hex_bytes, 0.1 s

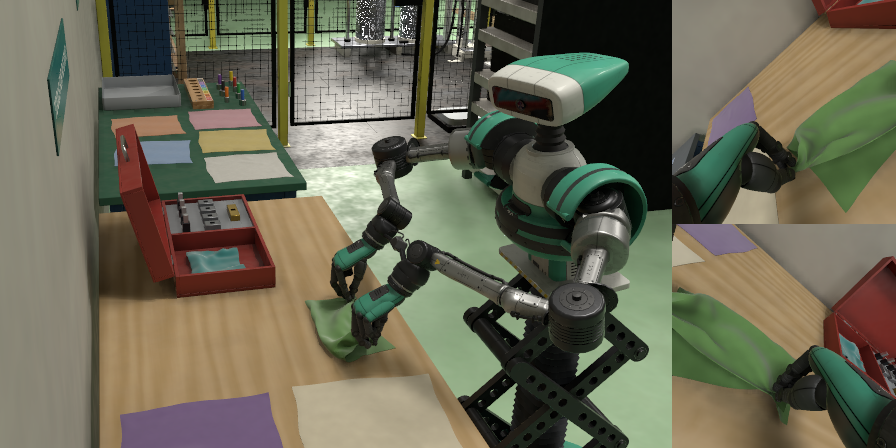R 51 916 1636, 0 100 1, -98 0 -20, 0, tips 12 41 126, 23 49 125, 5 53 126, -10 43 56, -22 42 51. L 89 898 1414, 0 100 0, 98 0 21, 0, tips 15 -36 126, 24 -50 125, 7 -50 126, -10 -43 56, -22 -42 51. Base. Camera 951, 1 41 91, 100 -2 0

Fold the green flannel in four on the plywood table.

8067EF821800800800FFF8008008008008008008008008008008008008008008008038108107FD7FF81FFFF800800800800800800800800800800800800800800800800800800
